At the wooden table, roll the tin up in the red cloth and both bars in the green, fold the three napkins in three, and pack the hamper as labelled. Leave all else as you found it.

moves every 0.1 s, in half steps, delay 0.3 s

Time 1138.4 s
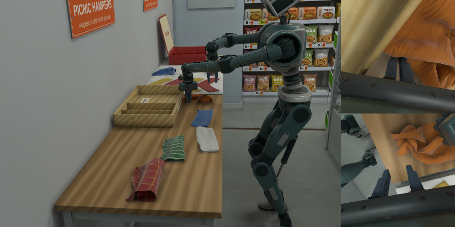C519 R557647801500600500402500521035e590593869 L519675789500600500594500533005e571605738

hold
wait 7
L498494494500500503500
L497482490501500504500
L497464487501502507500
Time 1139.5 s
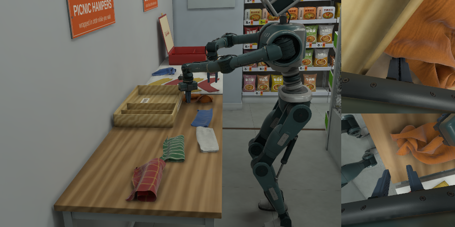C519 R557647801500600500402500521035e590593869 L518675789500600500594500533002e571605738

L498452484502504509500
L495446481501506512500
L491446479500506513500
L490450477500506513500
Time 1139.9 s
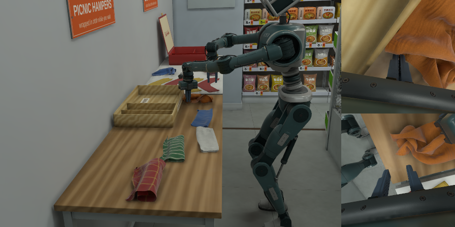C519 R557647801500600500402500521035e590593869 L518670787496600500595504532002e568604729

L489452476501506514500
L485454474501506514500e492474455
L482454474501506517500
L479456473500508516500
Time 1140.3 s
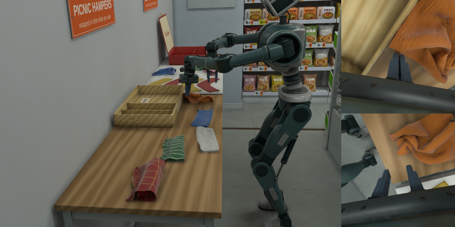C519 R557647801500600500402500521035e590593869 L516658782485599502595514527002e565600719

L478458472500508516500
L473464473500508516500
L471472477500506513500
L476480483499504508500
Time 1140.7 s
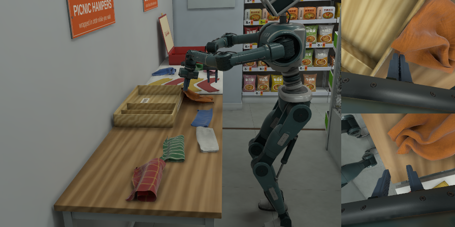C519 R557647801500600500402500521035e590593869 L512650777475597503594524523002e564595710

L484488490499504506500
L492494493
hold
hold
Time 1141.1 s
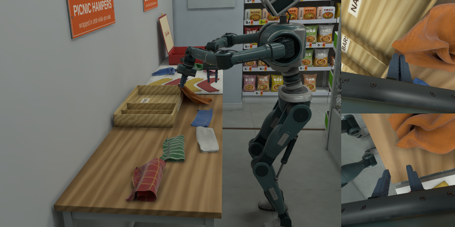C519 R557647801500600500402500521035e590593869 L507644773467594504593531519002e564593707

hold
hold
hold
L501500502
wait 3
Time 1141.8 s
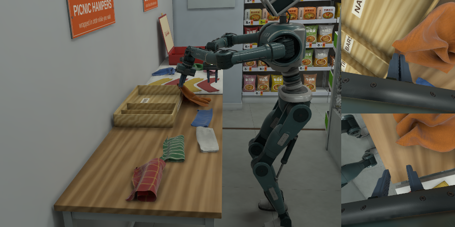C519 R557647801500600500402500521035e590593869 L506643772467594504593532519002e564592706

R496504488500498500500 L500504500499500498500
R491510476500494500500 L499506498498502494500
R487516462500492500500 L500508497497504490500
R484518454500490500500 L501508494499504488500
R482518451500490500500 L502510496497502487500
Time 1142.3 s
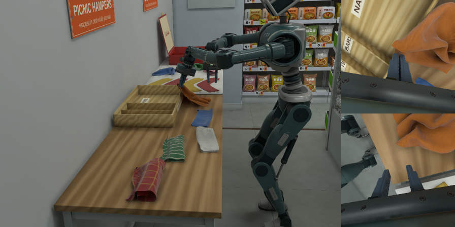C519 R556648798500600500402500519035e589594867 L507644772468595503594530518002e564593707

R482520451498488501500 L500510497497502487500
R483522450498488501500 L500510497496504485500
R483522450500490500500 L499510496497504487500
R480524452501490502500 L500510497497504487500
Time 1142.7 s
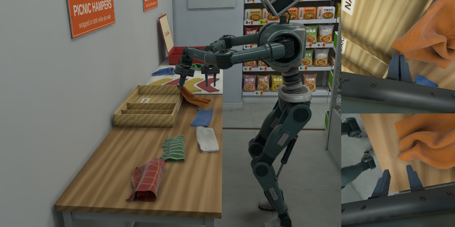C519 R553652788500600500401500512035e585596857 L507646771478597502596522515002e564593710

R480530455501492502500 L502510496499504486500
R479534461498492501500 L502510496499504486500
R478538466498494501500e493510459 L501510494497502487500
R480538472500496500500 L500508497497502487500
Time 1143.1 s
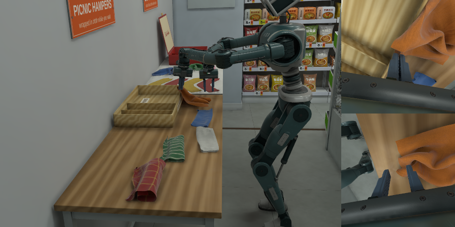C519 R549658777500600501400500504035e582599846 L507648771489599501599511512002e564593715

R481532476 L502506499499504488500
R486526483498498501500 L502506499498504491500
R490518487498498501500 L500504497498502494500
L500502500
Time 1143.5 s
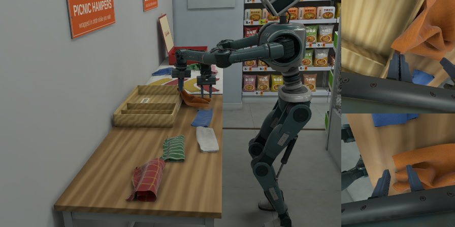C519 R545664772501600501400501501035e581601838 L507650770497600500599503510002e564593720

hold
R500500500
hold
hold
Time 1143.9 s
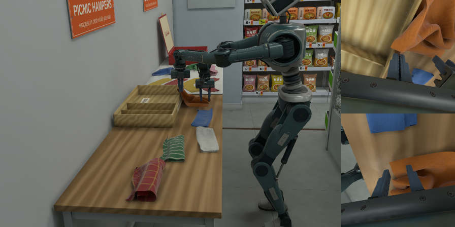C519 R544667770500600500400500500035e581602836 L507651770500600499600500509002e565593722

hold
L499500498
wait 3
R499506498
R498512497
R498520497500498500500
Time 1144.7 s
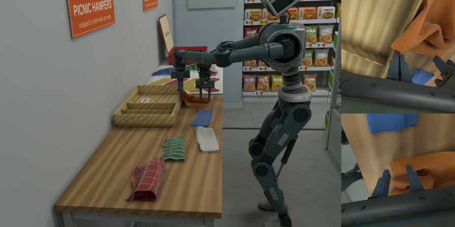C519 R544667770500600500400500500035e581602836 L507651770500600499600500509002e565593722

R496524498
R496526498500498500500
R496522498
R498516497500498500500
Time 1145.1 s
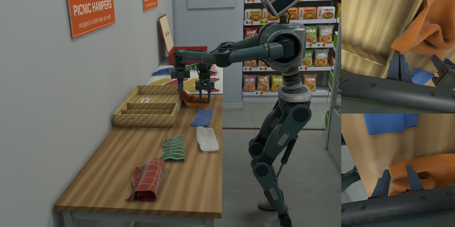C519 R543670770500600500400500499035e581604835 L507651770500600499600500509002e565593722

R499510498
R499506498
hold
hold
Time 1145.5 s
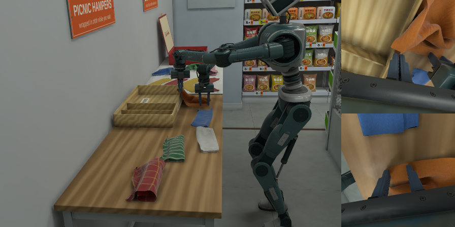C519 R542674769500600500400500498035e581606833 L507651770500600499600500509002e565593722

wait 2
R500504500
R500506500
R500508500
R500508500
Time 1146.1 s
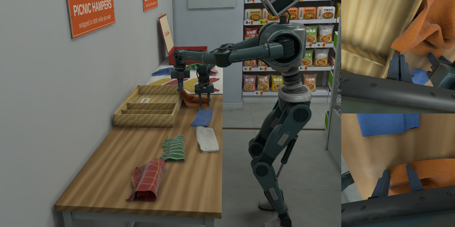C519 R542675769500600500400500498035e581606833 L507651770500600499600500509002e565593722

R501510502
hold
hold
R500508500500500500490
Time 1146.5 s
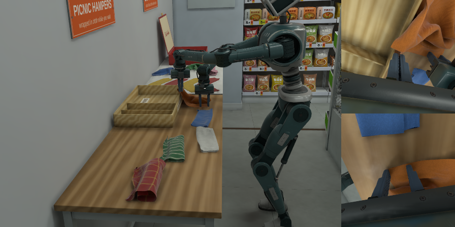C519 R542675769500600500400500498035e582607833 L507650770500600499600500509002e565593722

R500508500500500500490
R500506500500500500490
R501506502502500499490
R501506502500500500490
R501506502500500500492
R501506502500500500493
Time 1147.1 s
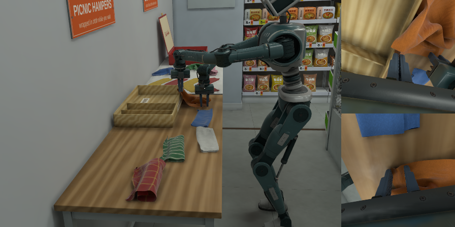C519 R542675769500600500400500498020e582607832 L507651770500600499600500509002e565593722

hold
R498508501499500498495
hold
R501506502
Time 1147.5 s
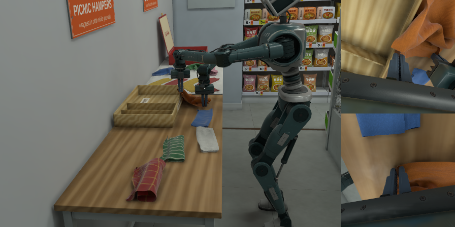C519 R542675769499600500400499498006e582607833 L507650770500600499600500509002e565593722

hold
hold
hold
hold
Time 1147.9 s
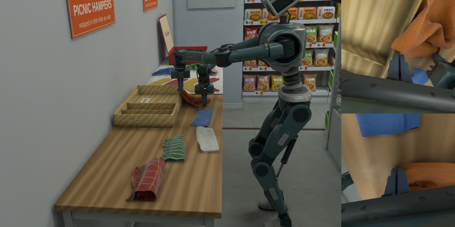C519 R542675769500600500400500498002e582607833 L507650770500600499600500509002e565593722

R501508502
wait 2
R504494505502498499500 L502494499502498499500
R509480508502494499500 L502488499502494499500
R513460513500490500500 L504482499500492500500
R518446516500488500500 L506478501500492500500
R519440518500488500500 L507476499500492500500
R518440516500486500500 L506476498500490500500
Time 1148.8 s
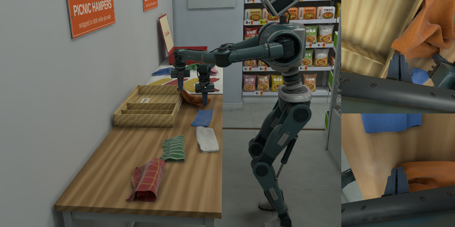C519 R544671771500600500400500494002e581605836 L508648769500600500599500512002e564592721

R516442518500486500500 L506476498500490500500
R518442519502484499500 L509476498500488500500
R519442521502484499500 L513476497500486500500
R520444522500482500500e501466530 L515474496500484500500e498484481
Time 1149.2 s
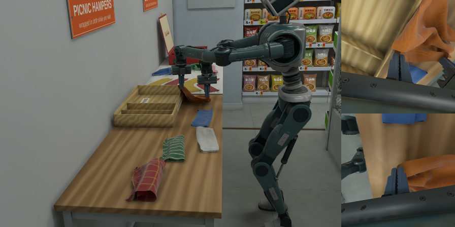C519 R548659774500600500401500485002e581599843 L509643769500600500598500519002e564591718

R521446527500480500500 L516472495500482500500
R521448529500476500500 L521472494499480498500
R520450532500474500500 L528472493500476497500
R520452535502472499500 L531470494502474499500
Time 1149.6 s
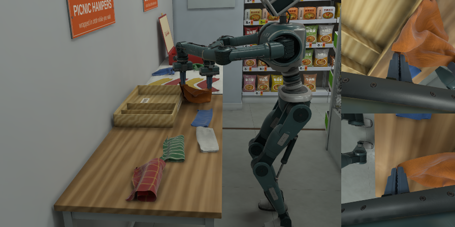C519 R552647779500600500404500472002e581593849 L512638768499600500595501530002e564588715

R521452537502470499500 L535468493500470500500
R520454538500468500500 L539468492500468500500
R518456539499468498500 L542468492500468500500
R517456538500466500500 L543468494500466500500
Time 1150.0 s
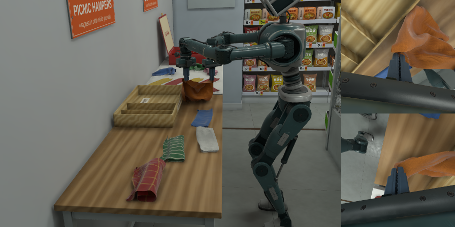C519 R556636786500600501412500453002e583588857 L518631767500600500588500547002e564586709

R516456536500466500500 L546470494499466498500
R517458535500468500500 L549470494500466497500e503484475
R516464533502468499500 L552474495502468499500e502474470
R516468530502466499500 L555476495500466500500e508470471
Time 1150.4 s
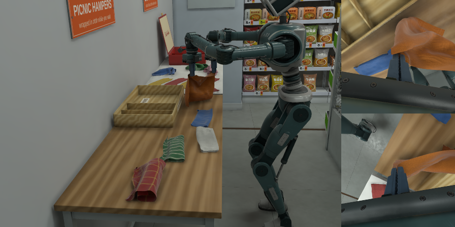C519 R560626795500600500427500431002e587584864 L528624766500600500572500569002e564585703

R517470528500466500500 L557478495500466500500e506472475
R518474526500468500500e517484525 L560480496499468498500e507470474
R519480524500468500500e517474525 L560482496500468497500e509472475
R521482519500468500500e519468524 L562484497502468499500e507484479
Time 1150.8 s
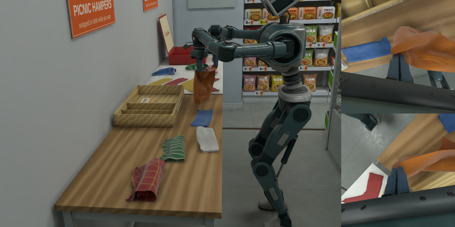C519 R563620801500600500443500418002e590581870 L538619765499600500556500583002e565580697

R521486517500470500500e517480522 L563488499500468500500
R521488517500472500500e515492519 L563488499499470498500
R522492515502472499500e512496516 L563490499499472498500
R524492511500474500500 L564492500500474500500
